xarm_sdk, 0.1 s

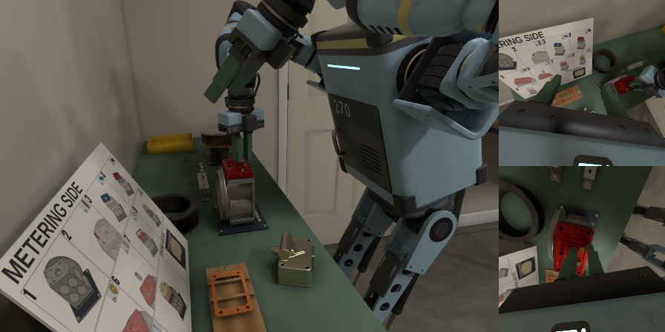R 403 4 1013, 0 0 -100, -91 -42 0, 20. L 471 275 1217, 55 -35 -76, -54 -84 0, 75. Base. Camera 535 779 1276, -18 -92 -35, -98 20 -3
right.set_servo_cartesian([402.7, 4.5, 1012.9, -179.7, -0.1, -65.1])
right.set_gripper_position(152)
left.set_servo_cartesian([471.0, 274.8, 1217.5, -179.8, -40.5, -33.0])
left.set_gripper_position(576)
base.move(0.0, 0.0, 0.0)

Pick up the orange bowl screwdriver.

right.set_servo_cartesian([402.4, 3.9, 1013.0, -179.8, 0.0, -64.9])
left.set_servo_cartesian([471.3, 274.6, 1217.2, -179.8, -40.5, -33.0])
base.move(0.1, -0.1, 0.0)
